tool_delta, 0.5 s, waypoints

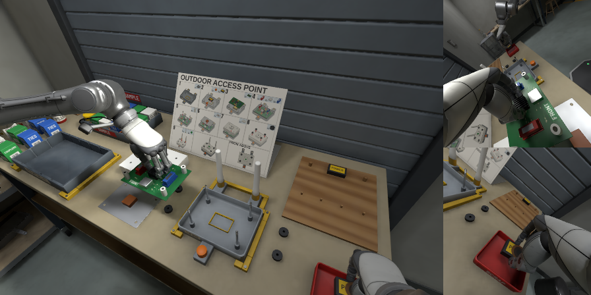R 230 506 147, 1 100 1, 37 -2 93, 18, tips 15 27 134, 17 73 135, 7 49 67, -11 46 60. L -217 440 437, 0 100 0, -89 0 46, 25, tips 15 -29 135, 26 -70 135, 7 -70 135, -11 -47 60. Base. Camera 573, -4 64 77, 100 6 0

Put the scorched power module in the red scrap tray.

R499498528501501499485t502521494i503479494m500499501r500499501 L500500500500500500485t499478493i498511496m499511496r500500500 B500500500
